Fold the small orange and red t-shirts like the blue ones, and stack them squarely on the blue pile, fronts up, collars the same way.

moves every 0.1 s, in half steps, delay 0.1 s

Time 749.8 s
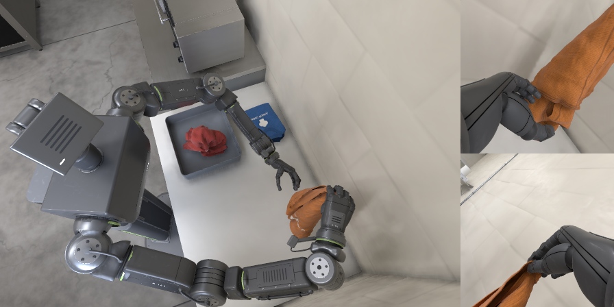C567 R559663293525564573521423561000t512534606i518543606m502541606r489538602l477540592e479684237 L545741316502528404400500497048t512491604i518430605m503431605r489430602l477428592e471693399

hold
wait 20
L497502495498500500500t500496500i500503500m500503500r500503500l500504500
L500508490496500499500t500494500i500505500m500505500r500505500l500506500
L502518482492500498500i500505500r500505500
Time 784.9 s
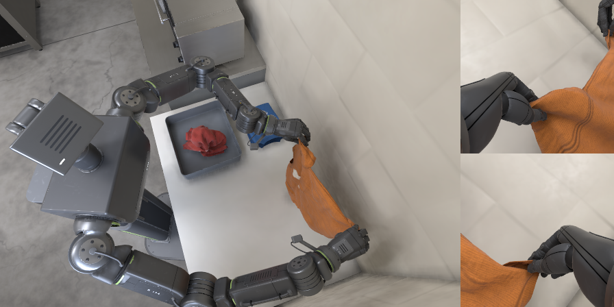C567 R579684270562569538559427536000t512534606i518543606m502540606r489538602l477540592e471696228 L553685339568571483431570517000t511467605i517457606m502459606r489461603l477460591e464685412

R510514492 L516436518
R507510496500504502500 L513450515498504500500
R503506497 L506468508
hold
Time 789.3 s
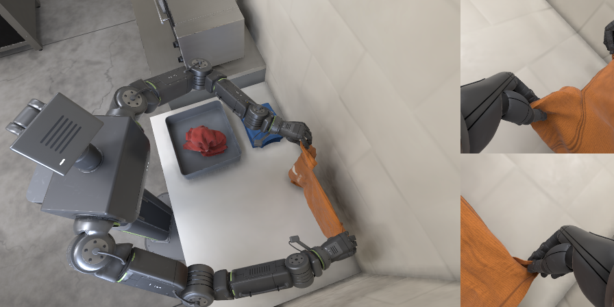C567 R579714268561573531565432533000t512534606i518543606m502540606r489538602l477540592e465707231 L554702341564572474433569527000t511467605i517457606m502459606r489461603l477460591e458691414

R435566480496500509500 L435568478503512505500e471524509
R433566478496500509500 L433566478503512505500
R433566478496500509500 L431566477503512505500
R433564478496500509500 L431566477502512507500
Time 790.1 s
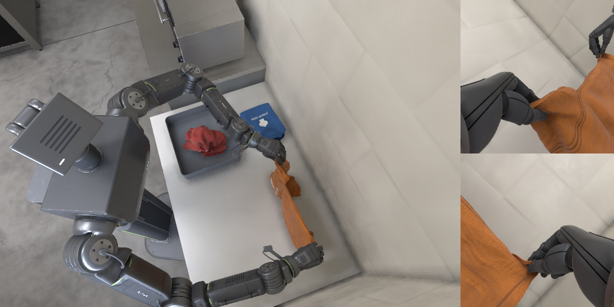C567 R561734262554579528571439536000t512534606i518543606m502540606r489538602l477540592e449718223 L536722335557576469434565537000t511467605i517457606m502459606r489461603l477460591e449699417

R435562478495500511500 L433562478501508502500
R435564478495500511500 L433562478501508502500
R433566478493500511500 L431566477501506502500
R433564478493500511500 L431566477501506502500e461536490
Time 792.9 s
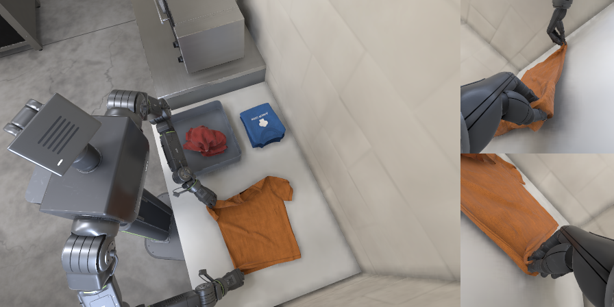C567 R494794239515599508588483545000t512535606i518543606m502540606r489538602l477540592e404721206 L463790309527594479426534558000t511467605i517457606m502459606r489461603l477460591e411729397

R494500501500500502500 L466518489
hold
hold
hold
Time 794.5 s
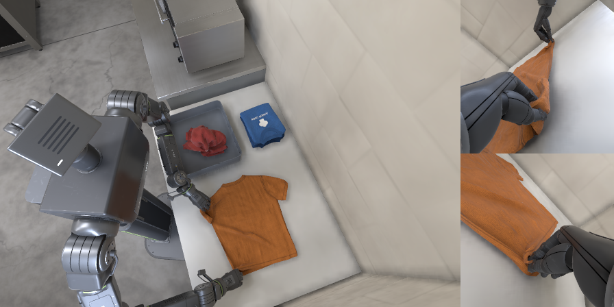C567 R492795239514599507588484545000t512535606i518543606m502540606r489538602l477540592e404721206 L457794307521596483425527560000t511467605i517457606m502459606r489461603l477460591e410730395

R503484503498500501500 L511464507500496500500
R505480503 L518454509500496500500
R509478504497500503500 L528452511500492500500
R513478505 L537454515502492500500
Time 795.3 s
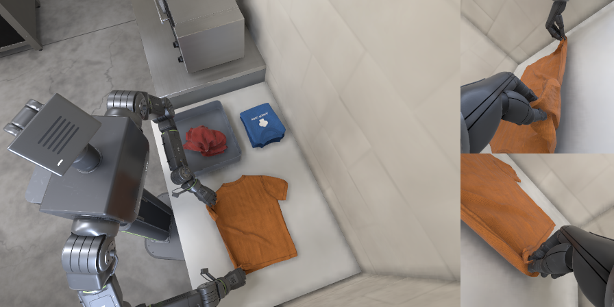C567 R496790240511599506588487545000t512535606i518543606m502540606r489538602l477540592e405721206 L466783310521597485420525555000t511467605i517457606m502459606r489461603l477460591e415728399

R518490509497500503500 L557486520504488507500
R518494509497500503500 L559492521504488507500
R518498509497500503500 L559500521506488508500
R520500509497500505500 L559506521506486510500
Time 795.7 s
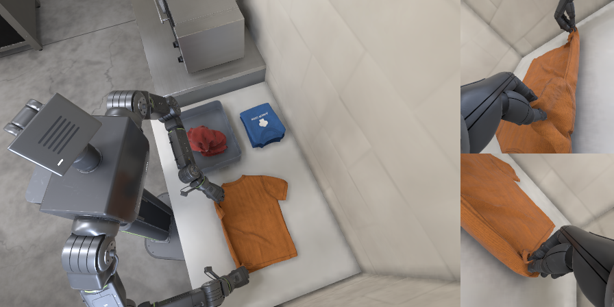C567 R499789241509599505589490545000t512535606i518543606m502540606r489538602l477540592e408723208 L476781314517598490415520549000t511467605i517457606m502459606r489461603l477460591e423727399

R520504509497500505500 L557514520508486510500
R520504509497500505500 L557520520505486512500
R519506507497500505500 L555526520505488512500
R519508507496500507500 L553530519505488512500
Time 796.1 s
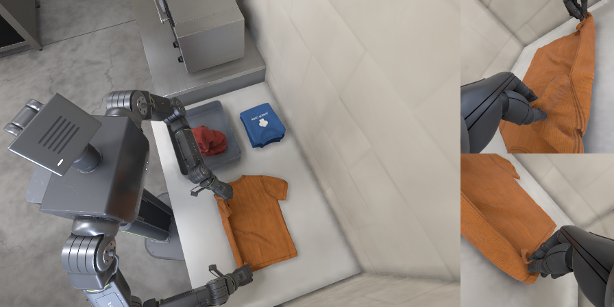C567 R502790242506600503589493545000t512535606i518543606m502540606r489538602l477540592e411724210 L484783316512599494411514544000t511467605i517457606m502459606r489461603l477460591e427727397

R517512508496500507500 L548534516507490512500
R517514508496500507500 L542540514507492512500i499516493
R513514507496500507500 L534538512506494510500e533500481
R511510505497500505500 L524532510504496507500t504473488
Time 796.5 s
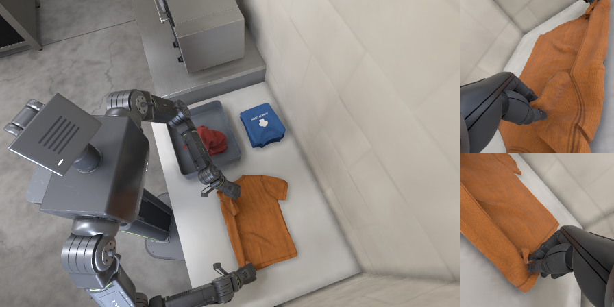C567 R505792243502600501589497546000t512535606i518543606m502540606r489538602l477540592e415725212 L491789319506600497409506540000t512467605i518458606m502459606r489461603l477460591e432728394

L515520508
R501502502
hold
R498500501
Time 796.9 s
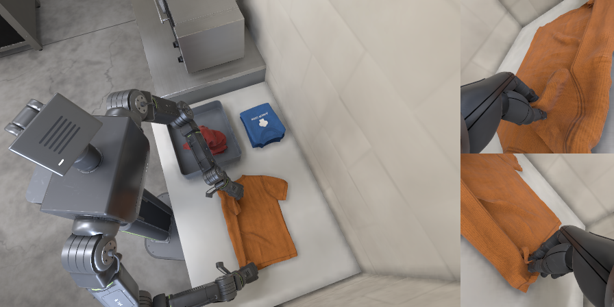C567 R506793243500600500589500546000t512535606i518543606m502540606r489538602l477540592e418725213 L494793320503600499408503539000t512466605i519458605m502459607r489461603l477460591e435727392

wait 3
R501496502 L501496502
R507494504 L505494503
R517490506 L513494505
R524492510 L519494507
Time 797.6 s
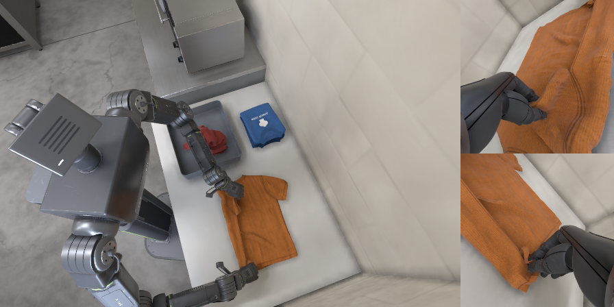C567 R506793243500600500589500546000t512535606i518543606m502540606r489538602l477540592e418726214 L494792320503600499408504539000t512466605i519458605m502459607r489461603l477460591e436727393

R528496511 L522498510
R528502513 L522502510
R522506510 L518506509
R518508509 L513508507
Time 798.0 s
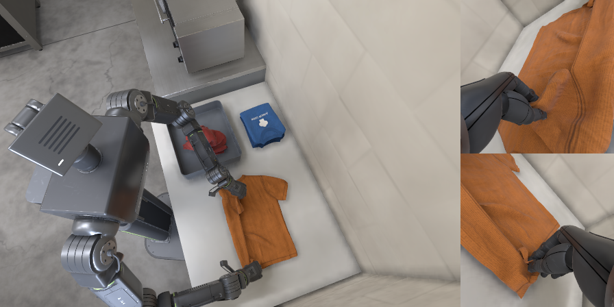C567 R510792245500600500589500546000t512535606i518543606m502540606r489538602l477540592e422726215 L498792321503600499408504539000t512466605i519458605m502459607r489461603l477460591e437727393

L507504504
hold
hold
hold
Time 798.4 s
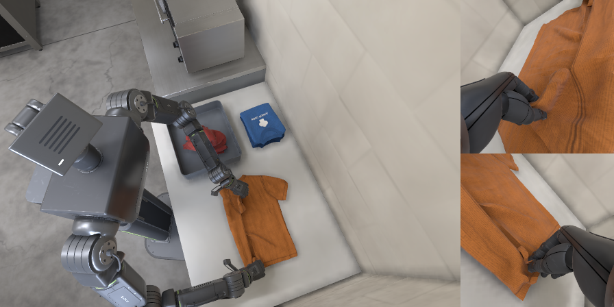C567 R513793246500600500589500546000t512535606i518543606m502540606r489538602l477540592e424726217 L500793322503600499408504539000t512466605i519458605m502459607r489461603l477460591e438727392

hold
Rt504526489i498484493m502493496r500501500 Lt504475489i497513494m502508495
Rt503514494i499493497m501500498r500507501l499505500 Lt502487495i498504498m501500498r499493501l498493501
Rt501497498i500508500m500512500r499514501l499513501 Lt501505499i499489501m501488499r499484501l498485501
Rt501487499i499512499m500514500r500515500l500517500 Lt501516500i500482500m500484500r500480501l500480500
Rt501485499i499513499m501515499r501510499l500513500 Lt501519500i499482499m501485499r501483500l501487500
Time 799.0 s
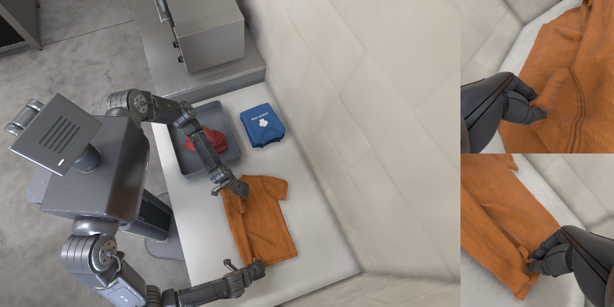C567 R513793246500600500589500546000t511535605i518545606m503544606r489544603l476545592e425726217 L500793322503600499408504539000t511466604i518455606m503455606r488455603l475453592e438727392

Rm501508499r501508499l501507499 Lt500514500m500489499r501492499l500491499
Rt500495500i500504500m500503499 Lt500505499i499496499r501496498l501495499
Lt500501500
Ri500499500l500501500 Li500501500
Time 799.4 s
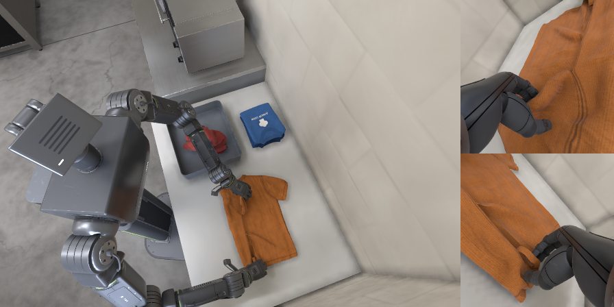C567 R513793246500600500589500546024t513521604i517558605m503558605r490557602l477558592e424726217 L500793322503600499408504539032t513483604i517438605m503439605r490439602l476437592e438727392

Rt500501500i500499500
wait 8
R504496501 L509498504
R510492502 L522494510
R518484502 L538484513
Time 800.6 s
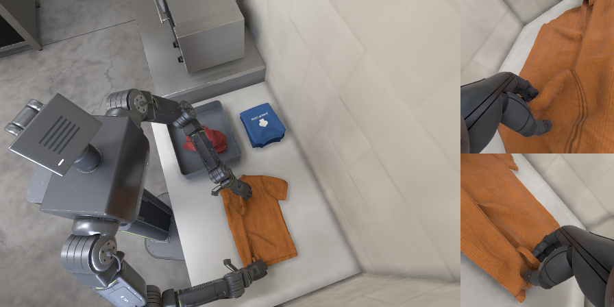C567 R513793246500600500589500545023t513522604i517557605m503557605r490558602l477559592e425726217 L500793322503600499408504539032t512483605i517439605m503438605r490438602l477436591e438727392

R522472503 L549474518
R524458504 L551462519
R523446506 L551452521
R525442508 L547446520498496500500
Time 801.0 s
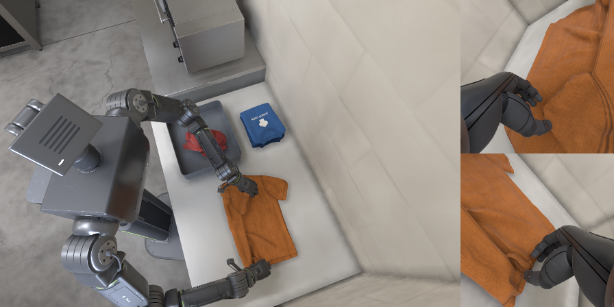C567 R517789246500600500589500546023t513522604i517557605m503557605r490558602l477559592e427726217 L508789324503600499408503539032t512483605i517439605m503438605r490438602l477436591e442724393

R527442509500500498500 L547442520498492500500
R530444511503500497500 L545440519499490498500
R532446514503500495500 L544440521499488498500
R533448516503500495500 L542440521499488496500e524478510
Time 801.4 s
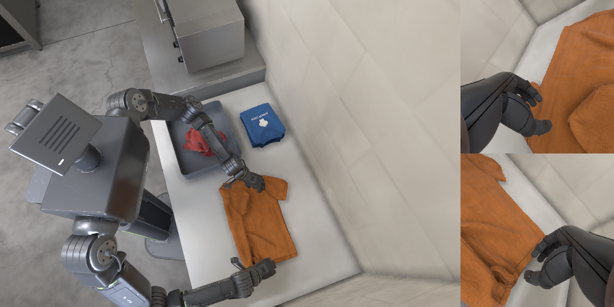C567 R521781248501600501589499546023t513522604i517557605m503557605r490558602l477559592e430724217 L515780327504600498407504535032t512483605i517439605m503438605r490438602l477436591e447721395

R535452519503500495500 L540442520499486496500
R531460518 L535448519499488496500
R525468514501500496500 L525458514499490498500
R516480510 L514472510
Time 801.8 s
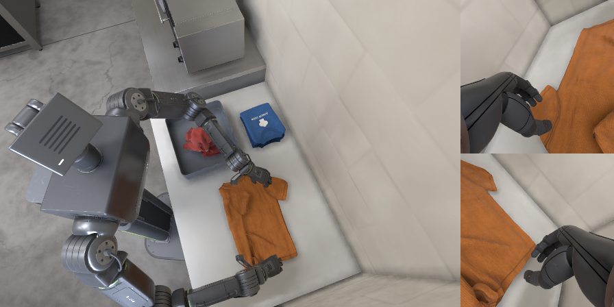C567 R527774250504600502589496545023t513522604i517557605m503557605r490558602l477559592e434723217 L522772330506600498404506529032t512483605i517439605m503438605r490438602l477436591e450718397

hold
R501494502
hold
hold
hold
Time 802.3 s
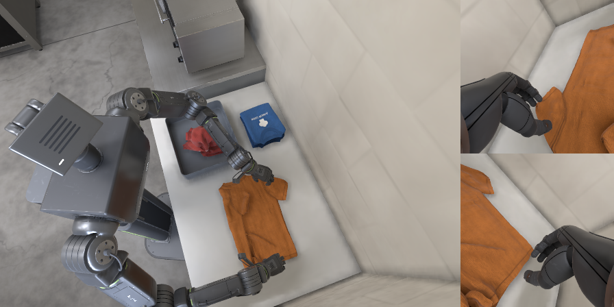C567 R529772251504600502589495545023t513522604i517557605m503557605r490558602l477559592e435723218 L523769331506600498404507527032t512483605i517439605m503438605r490438602l477436591e451717397

R498500500
R498508500e501514504 L498508500e502510499
R498526500e501530504 L498524500e502526499
R498544501e501546504 L498546500e502544499
R498560501e501556504 L500560502e501556496
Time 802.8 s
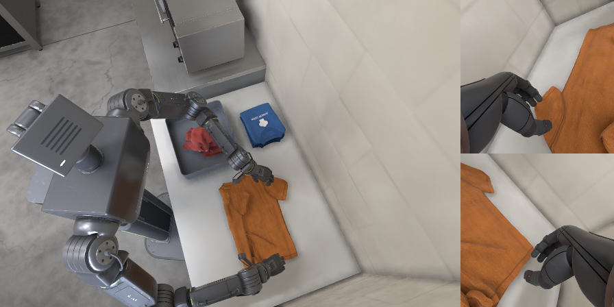C567 R529774251505600502589495545023t513522604i517557605m503557605r490558602l477559592e435724219 L523771331506600498404507527032t512483605i517439605m503438605r490438602l477436591e451718397

R498568501e503560505 L500568502e501560496
R498566501e501560502 L498564501e501560496
R498552501e502558500 L498552500e502558500
R498532501e502546499 L498534500e504544501
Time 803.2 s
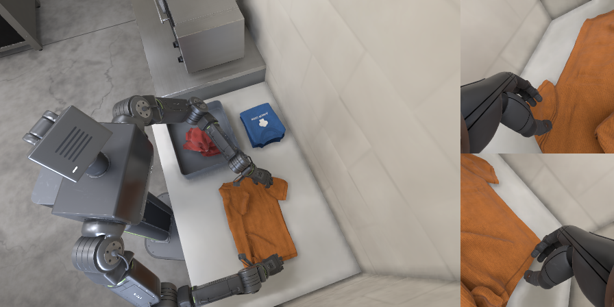C567 R529784251504600502589495545023t513522604i517557605m503557605r490558602l477559592e435733219 L523782331506600498404507527032t512483605i517439605m503438605r490438602l477436591e451727397

R498514500
L498504501
hold
hold
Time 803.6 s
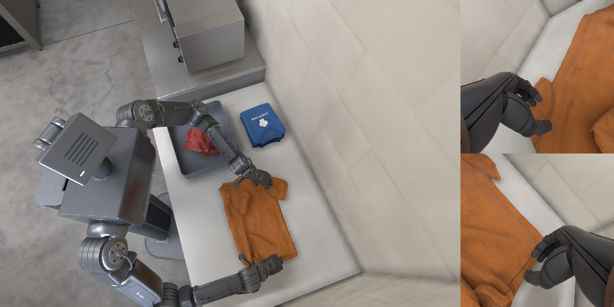C567 R528787251504600502589495545023t513522604i517557605m503557605r490558602l477559592e435739219 L523785331506600498404507527032t512483605i517439605m503438605r490438602l477436591e451733397

hold
R507494504t500497500i500503500m500502500r500502500l500502500 L510494502t500501500i500498501m500499501r500498500l500498500
R519486507500502500500t500495500i500505500m500505500r500505500l500505500 L525488508502498500500
R534478512500504498500t500495500i500505500 L546480513501496502500i500499500m500499500
R550472516 L564476518501494504500t500501500
R561472521500506498500 L575474520501494504500
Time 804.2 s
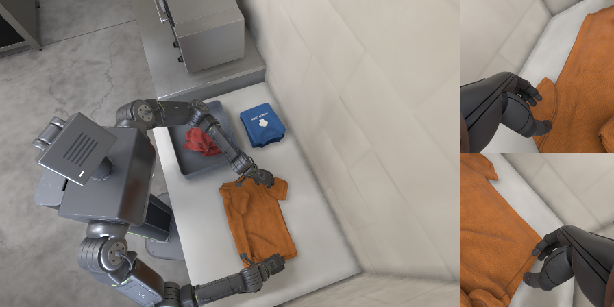C567 R531786252505600502589495545031t513518604i517561605m503561605r490562602l477563592e437739220 L526784332506600498404506526034t512484605i517437606m503437606r490436602l477434591e453732397

R570474523500508498500 L579476521501494504500
R576480527500508498500 L581480522501492504500
R578484527500508498500 L580486520503492505500
R580490528500508498500 L578492517503492505500
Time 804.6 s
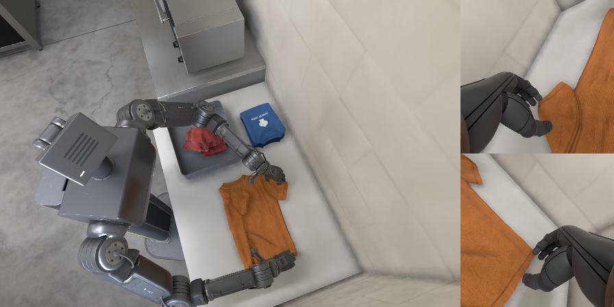C567 R541782255505600503591494542033t513517604i517562605m503562605r490563602l477564592e446736225 L538780336503600499403503523035t512484605i517437605m503437605r490436602l477434591e459728393

R578496527 L570500515503494505500
R566504524500504498500 L556510514501494502500
R551510521 L539518510
R530508513 L521516505
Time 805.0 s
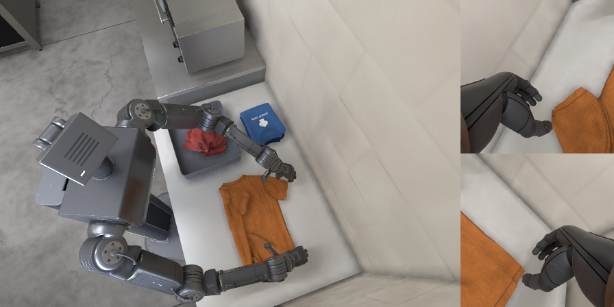C567 R554782259506600503592494539033t513517604i517562605m503562605r490563602l477564592e458731234 L550780338500600500402500519035t512484605i517437605m503437605r490436602l477434591e466726387

hold
L502502500
hold
hold
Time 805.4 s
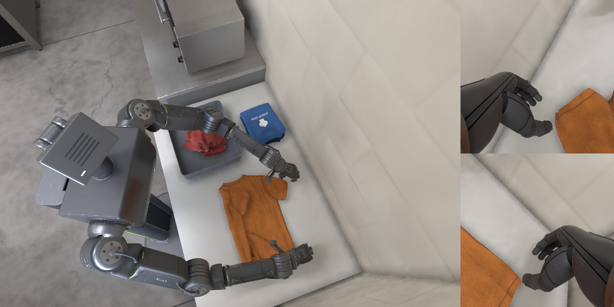C567 R558783261506600503592493538033t513517604i517562605m503562605r490563602l477564592e462729238 L553782339500600500402500518035t512484605i517437605m503437605r490436602l477434591e468725384

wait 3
R496498499 L496498499
hold
hold
R496498499
hold
hold
R496500499 L498500500
R498508500e503508503 L498508500e507504498
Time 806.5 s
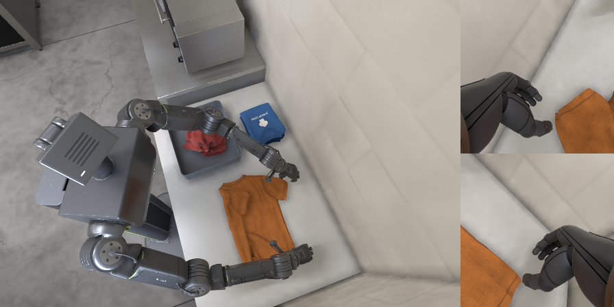C567 R558783261506600503592493538033t513517604i517562605m503562605r490563602l477564592e462729238 L553782339500600500402500518035t512484605i517437605m503437605r490436602l477434591e468725384

R498524500e503524503 L498524500e507520498
R498540500e503540503 L498540500e504538499
R498548500e503548503 L498548500e503548497
R498540500e503542503 L498542500e503542497
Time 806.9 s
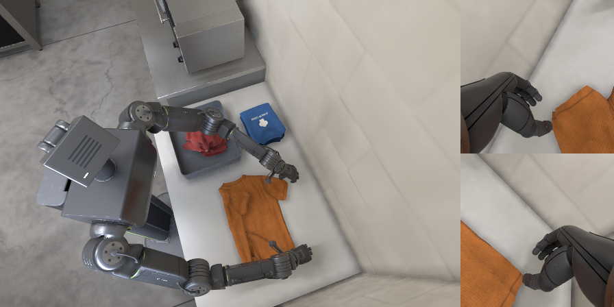C567 R558787261506600503592493538033t513517604i517562605m503562605r490563602l477564592e462732238 L553787339500600500402500518035t512484605i517437605m503437605r490436602l477434591e468728384

R498524501e503524503 Le503526497
hold
R496502501
hold
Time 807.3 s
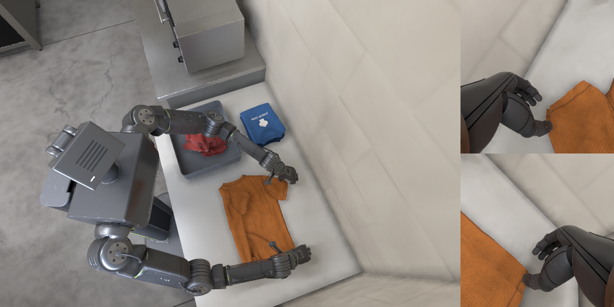C567 R558791261506600503592493538033t513517604i517562605m503562605r490563602l477564592e462737238 L553791339500600500402500518035t512484605i517437605m503437605r490436602l477434591e468733385

hold
hold
hold
R498510500 L498512501
R498524500 L498526501
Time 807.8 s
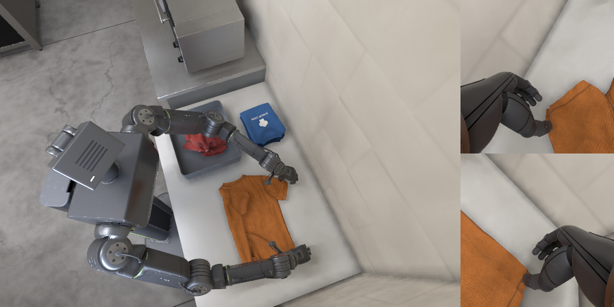C567 R558792261506600503592493538033t513517604i517562605m503562605r490563602l477564592e462737238 L553791339500600500402500518035t512484605i517437605m503437605r490436602l477434591e468733384

R498536500500502500500 L498540501500502500500
R500538502 L500542502
R500528502 L500530502
hold
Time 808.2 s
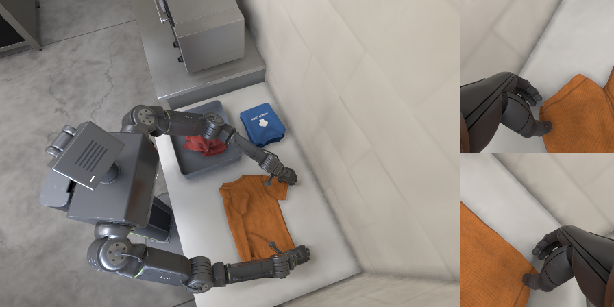C567 R558797261506600503592493537033t513517604i517562605m503562605r490563602l477564592e463737239 L553797339500600500402500519035t512484605i517437605m503437605r490436602l477434591e468734382

L498504500
hold
hold
Rt500503500i500498500m500498500r500497500l500498500 Lt501497500i500503500m500503500r500502500l500504500
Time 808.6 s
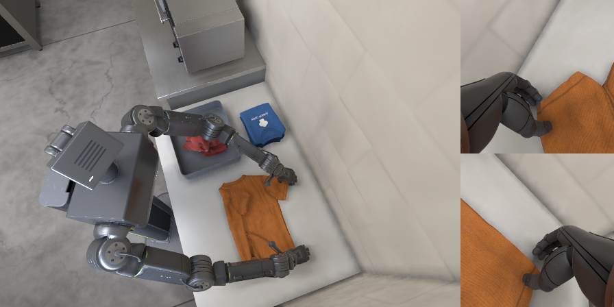C567 R558798261506600503593493537033t513516604i517562605m503562605r490563602l477564592e463737241 L553798339500600500402500519035t512484605i517437605m503437605r490436602l477434591e468735381

Rt500505500i500496500m500496500r500495500l500495500 Lt501495500i500505500m500505500r500504500l500507500
Ri500496500m500496500r500495500 Li500505500r500504500
Ri500496500m500496500r500495500l500495500 Lt500495500i500505500m500505500r500504500l500506500
Rt500503500i500496500m500496500r500495500l500495500 Lt500495500i500505500m500505500r500504500l500505500
Rt500503500i500496500m500496500r500495500l500495500 Lt500495500i500505500m500505500r500504500l500505500
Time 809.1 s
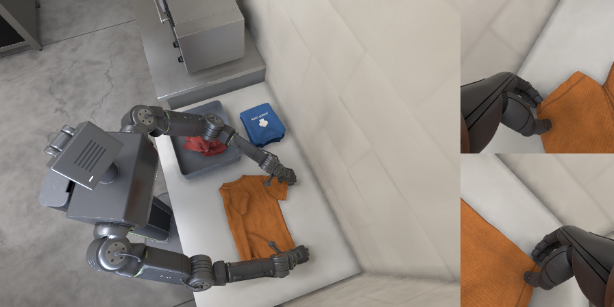C567 R558798261506600503593493537025t513521604i517558605m503558605r490557602l477559592e464736241 L553798339500600500402500519027t512481605i517443605m503442605r490440602l477442591e468735381

Ri500496500m500496500r500495500l500495500 Lt501494500i500505500m500505500r500504500l500505500
Rt500503500i500495500m500496500r500495500l500495500 Lt501494500i500505500m500505500r500504500l500504500
Rt500503500i500495500m500496500r500495500l500495500 Lt501494500i500505500m500505500r500504500l500505500
Rt500503500i500495500m500495500r500495500l500495500 Lt500494500i500505500m500505500r500504500l500504500
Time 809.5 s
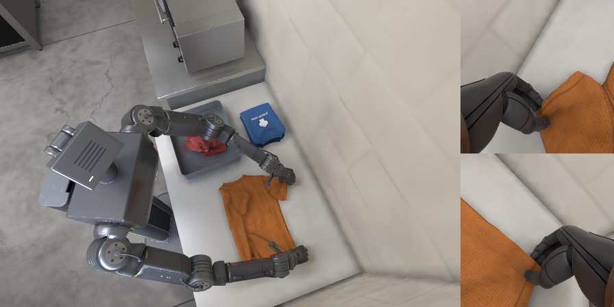C567 R558798261506600503593493537017t513523604i517553605m503553605r490551602l477552592e464736241 L553797339500600500402500519016t512477605i517449605m503449605r490445602l476448591e468735381

Rt500504500i500495500m500495500r500495500l500495500 Lt500493500i500506500m500505500r500504500l500504500
Ri500495500m500495500r500495500l500495500 Lt500493500i500506500m500505500r500504500l500505500
Rt500504500i500495500m500495500r500495500l500495500 Lt501492499i500506499m500505500r500504500
Rt500504500i500494500m500495500r500495500l500495500 Lt501492499i500507498m500506500r500504500l501505500
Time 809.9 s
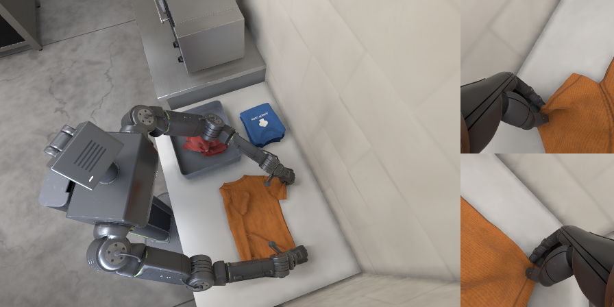C567 R558798261506600503593493537007t513527604i517546606m503547605r489544602l477545592e464736241 L553797339500600500402500519004t512471605i518455606m503455606r490451602l476454591e468735381

Rt500504500i500494499m500495500r500495500l500495500 Lt501496499m500506499r500504500l501505500
Rt500504500i500494498m500495500 Lt501491498i500504499m501503499r500507500
Rt500505500m500495500 Lt502482494i499508497m501504497r500508500
Rt500506500 Lt503474490i498513495m501506496
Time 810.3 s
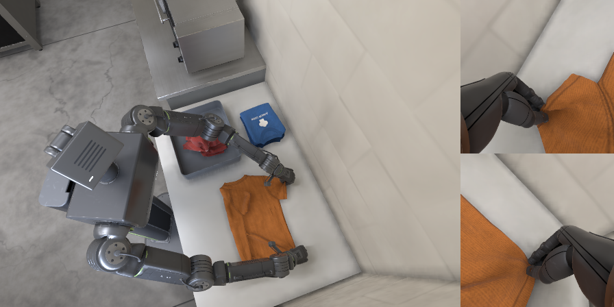C567 R558798261506600503593493537000t512529605i518541605m503542606r489539602l477540592e463736241 L553797339500600500402500519001t512471606i518457606m503458606r490456602l477459592e468735381

Rt501507498m501497498 Lt503472488i498514494m501508496
Rt502517494i499492497m501494496
Rt503524489i498488495m502491495
Rt503525489i498487494
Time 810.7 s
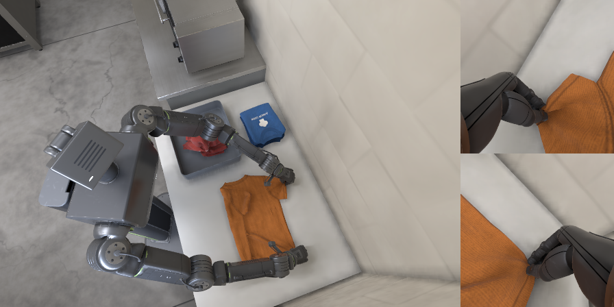C567 R558798261506600503593493537000t513530605i518541605m503541606r489538602l477540592e464736241 L553797339500600500402500519000t512469605i518458606m504457606r490462602l477460591e468735381

hold
hold
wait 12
R496498499 L496494501
R494492499500500498500 L492482500499500498500
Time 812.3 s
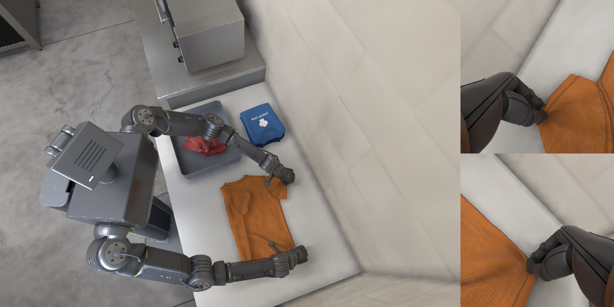C567 R558798261506600503593493537000t514532605i518539605m507541606r489538602l477540592e463736241 L553797339500600500402500519000t512469605i518458606m505457607r490462602l477460591e468735381

R490486498 L486462499499502496500
R486478497501500496500 L481444495498504493500
R483472496501500494500 L472434495498504491500
R481470495 L467434494498504491500
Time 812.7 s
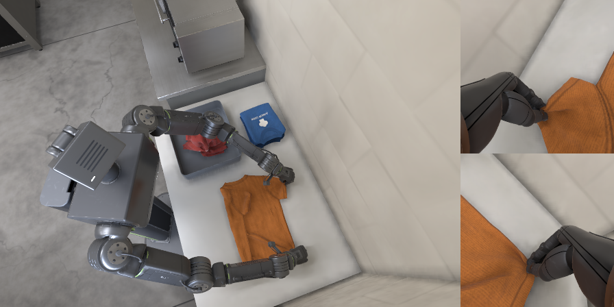C567 R558797261507600503592492537000t514532605i518539604m507540606r489538602l477540592e462738239 L552793339502600500402502520000t512469605i518458606m505457607r490462602l477460591e467735385

R481472495501500494500 L463436493498506491500
R481474495 L459438490498506491500
R479476495501498496500 L455442489498508491500
R477478492503498497500 L449446488496508491500
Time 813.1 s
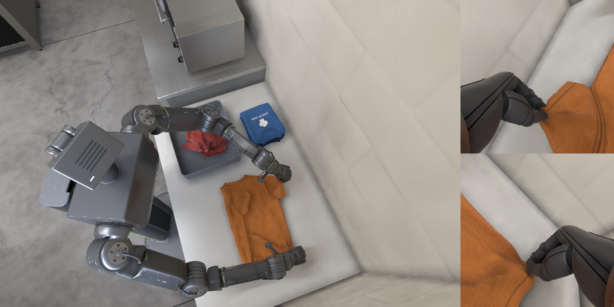C567 R555792260510599504592489537000t514532605i518539604m507540606r489538602l477540592e457741235 L547783337507600499403507523000t512469605i518458606m505457607r490462602l477460591e463734392

R477478492503496497500 L444452486498510493500
R475482492503498497500 L440456485496510493500
R475484492501498494500 L436462482498510493500
R473486491501498494500 L436468482496510491500e475496533
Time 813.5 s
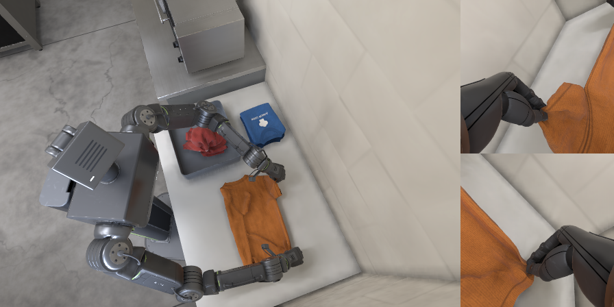C567 R552789259512599505591487538000t514532605i518539604m507540606r489538602l477540592e454743231 L539775335511599497404512527000t512469605i518458606m505457607r490462602l477460591e459734398

R471488491 L432474481498512491500e474496531
R471490491503498497500 L432478481498512491500m499509495
R471492491503498497500 L431482481498514493500
R471494491503496497500 L429486479496514493500
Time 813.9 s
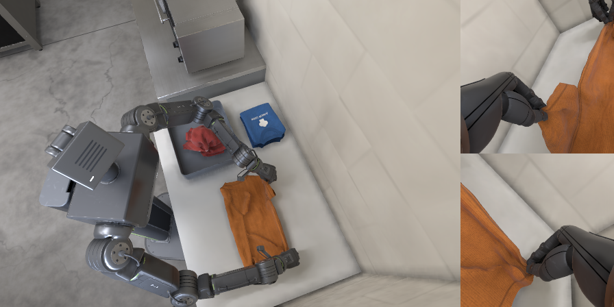C567 R548787257514599506591485539000t514532605i518539604m507540606r489538602l477540592e449744228 L530771332516599495407517532000t512468605i518457606m504457606r490462602l477460591e455734403

R471496491501498496500 L429492479496512493500
R471498491501498496500 L429498479496512493500i498515493
R471500491501500496500 L429506479497510495500
R471502491503500497500 L429512479497510495500
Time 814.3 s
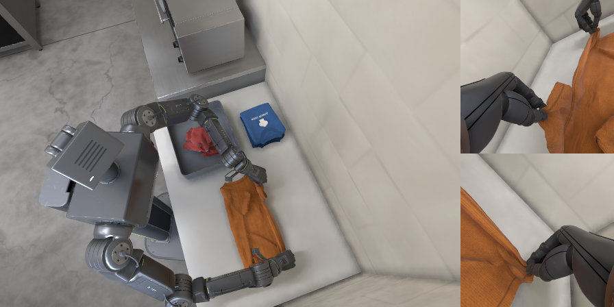C567 R544787256516598507590483540000t514532605i518539604m507540606r489538602l477540592e445746225 L519769329520598492410521538000t512468605i518457606m502459605r490462602l477460591e450735406

R473504491503500497500 L429518479497508495500
R473506491503500497500 L431522479497508495500
R473508491501500496500 L433526479497508495500
R473508491501500494500 L435530480499510496500
